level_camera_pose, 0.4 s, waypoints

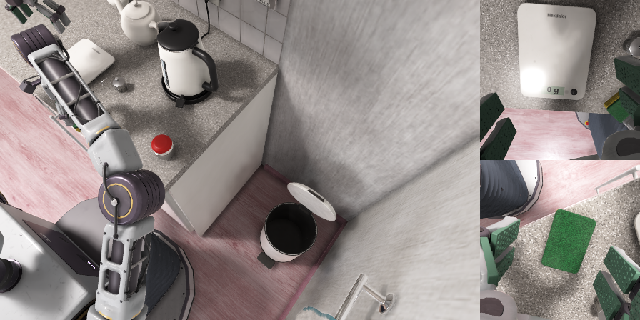R -474 747 495, -12 99 -3, -22 1 98, 92. L -555 643 712, 0 100 0, 95 0 -30, 112. Camera 1765, 1 92 40, 100 -1 0
R381687374488599497478501598092 L361661428500600500595500470112

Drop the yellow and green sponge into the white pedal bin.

R383694377489599497479500598092
